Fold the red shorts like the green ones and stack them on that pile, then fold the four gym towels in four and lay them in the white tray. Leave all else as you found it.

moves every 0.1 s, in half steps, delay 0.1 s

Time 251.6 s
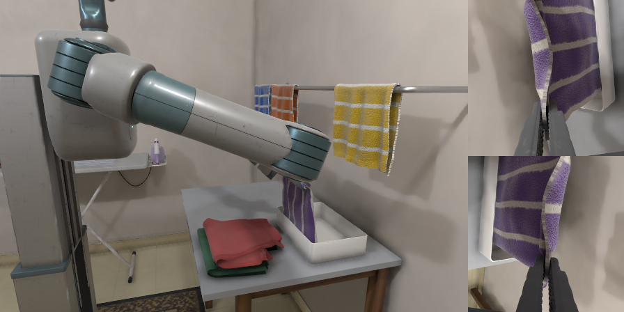C514 R562587480569570517568429517008e531534385 L553586520569570516432571483008e461549581

hold
R501510498501500503500 L498512499
R504520500 L500522500501498503500
R508528501 L504530502
R512528503 L510528502
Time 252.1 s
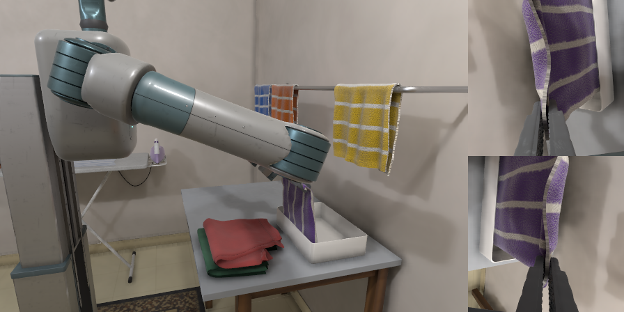C514 R563588480569571517568429517008e531535385 L553588521569570517432571483008e461550580

R520524504 L517526505
R527520507 L525522507
R535518509501500498500 L534518508501500498500
R540518508 L542516509
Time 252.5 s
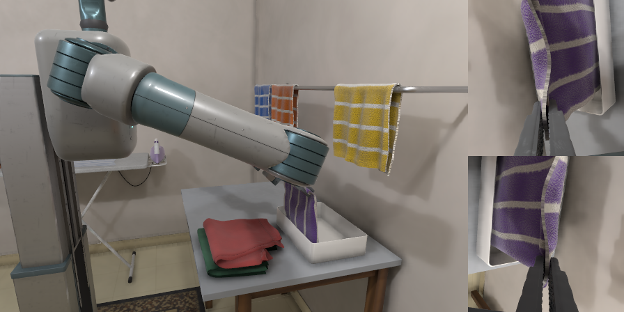C514 R567592481569571517569429517008e530537385 L556593522568571517431571483008e461551579

R544518510 L545516511502500496500
R545516511501500498500e503494512 L548516510
R547514512502500496500e503492512 L547516512502500496500
R547514512 L547514512
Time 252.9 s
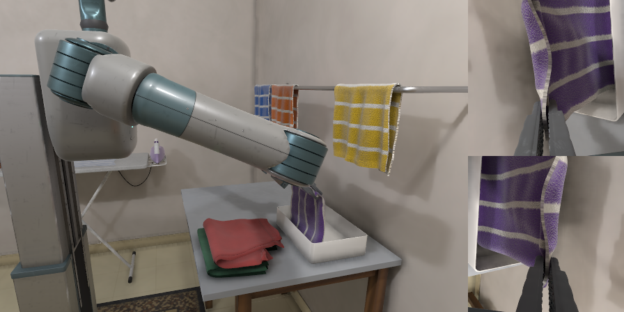C514 R575595483570570517568428517008e530537387 L565596523569570518432572483008e463552577

R547516512 L547516512
R547518512501500498500 L547518512502500496500
R545522511502500496500 L547522512
R545524511 L545524511
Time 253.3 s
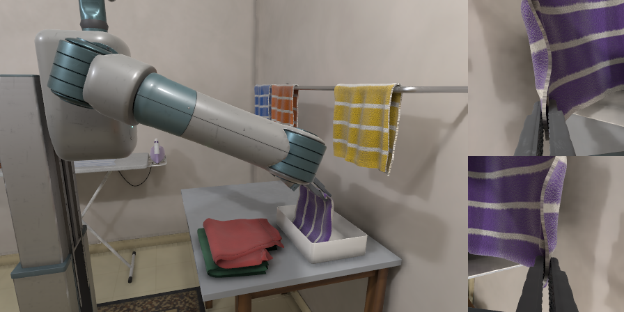C514 R582598485570569517567428516008e530537389 L572598525570569518433573483008e466552574

R544526510 L544524510499500497500e520496485
R542524509502500496500 L542526509500500496500
R538526508 L537526509
R535528509502500496500 L535528509502502496500
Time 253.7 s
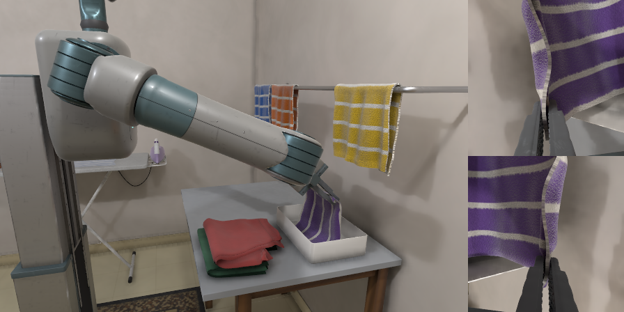C514 R591603487572568517566426516008e529539392 L581603528571568518435574483008e469552572

R531528509502500496500 L532528507502502496500
R529528508 L529530508502500496500
R526528505502500496500 L525528507
R523526503 L522526505502500496500
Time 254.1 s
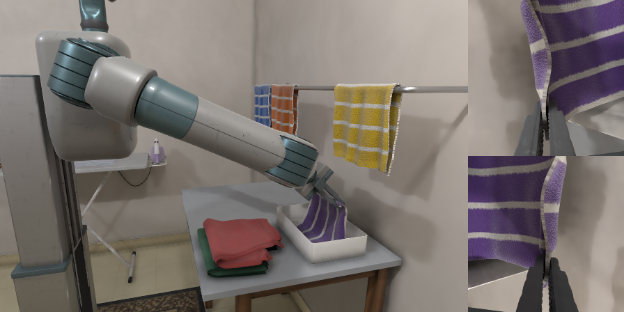C514 R597607488573566518565425515008e528541396 L587608529573566518436575484008e470554568

R518524503502498496500 L521524502
R516522503 L515522504
L510514502
R504508500501500498500
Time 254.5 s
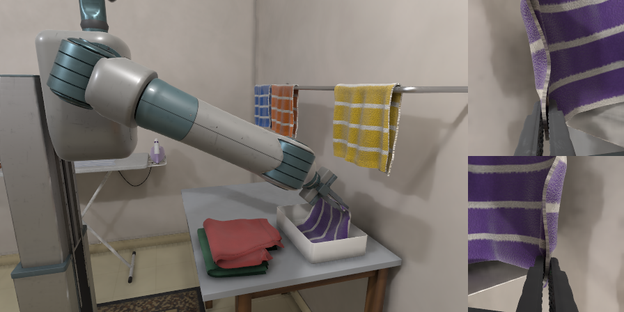C514 R601611489573565519564424515008e527543398 L591612530573565519437576485008e472555565

L499502497499500497500
hold
hold
hold
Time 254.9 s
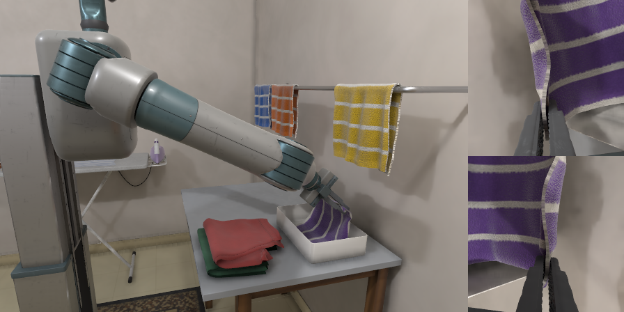C514 R601612489574565519563424515008e527544399 L591612530574565518437576484008e471556565

hold
R488486497e507484499 L490486498
R476470494 L481470494501500503500
R465454489499502502500 L469452491
R460446487 L462444488500500504500
